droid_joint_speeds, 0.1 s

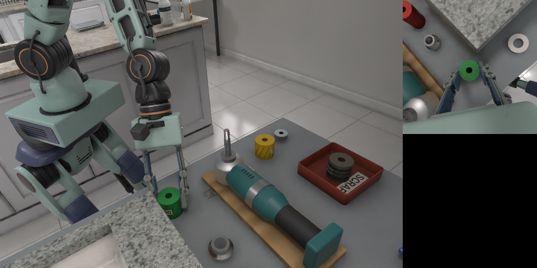R joints -22 30 -32 127 -17 14 71, 464 -139 36, 20 -35 -91, -86 -50 0, 45. Torso joints 326. Base. Camera 742 -441 476, -42 71 -57, 89 44 -11

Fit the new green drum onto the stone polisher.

[-0.04, -0.17, -0.05, 0.00, -0.03, 0.15, -0.04, 0.74, 0.001, 0.000, 0.000, 0.00]
